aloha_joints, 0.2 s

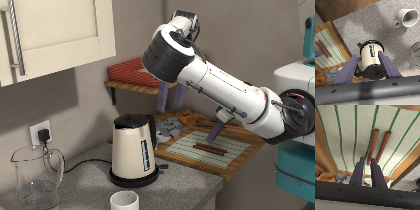R joints 27 7 -25 109 9 -100 18, 545 -114 46, 52 10 -85, -19 98 0, 18. L joints 146 50 -118 113 -65 85 -124, 425 230 309, 26 0 -97, -1 100 0, 60. Torso joints 403. Base. Camera -338 956 672, 71 -63 -33, -67 -74 -4
[2.549, 0.874, -2.064, 1.980, -1.135, 1.480, -2.162, 0.47, 0.467, 0.118, -0.432, 1.904, 0.165, -1.737, 0.310, 0.14, 0.403, 0.000, 0.000, 0.000]

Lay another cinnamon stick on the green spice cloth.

[2.549, 0.874, -2.064, 1.980, -1.135, 1.480, -2.162, 0.47, 0.506, 0.155, -0.378, 1.837, 0.238, -1.705, 0.238, 0.19, 0.403, 0.000, 0.000, 0.000]
